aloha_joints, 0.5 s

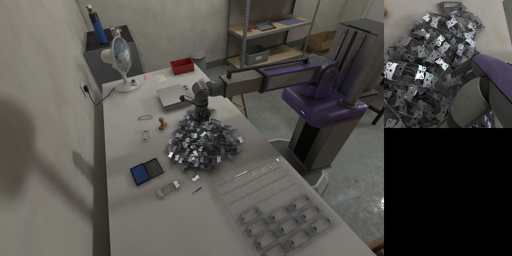R joints -6 95 163 -11 -97 127, 714 39 131, 31 34 -89, -44 -77 -45, 64, tips 15 -9 122, 16 103 119, 7 36 86, -8 31 78, -18 32 70. Torso joints 554. Base. Camera 860 778 819, -12 -73 -68, -97 23 -9
[-0.100, 1.656, 0.163, -0.193, -1.693, 2.224, 0.69, 0.015, -0.009, 0.122, 0.016, 0.103, 0.119, 0.007, 0.036, 0.086, -0.008, 0.031, 0.078, -0.018, 0.032, 0.070, 0.554, 0.000, 0.000, 0.000]

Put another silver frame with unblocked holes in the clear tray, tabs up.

[-0.098, 1.644, 0.184, -0.232, -1.710, 2.147, 0.51, 0.015, 0.004, 0.122, 0.016, 0.093, 0.122, 0.007, 0.036, 0.086, -0.008, 0.031, 0.077, -0.017, 0.033, 0.070, 0.554, 0.000, 0.000, 0.000]
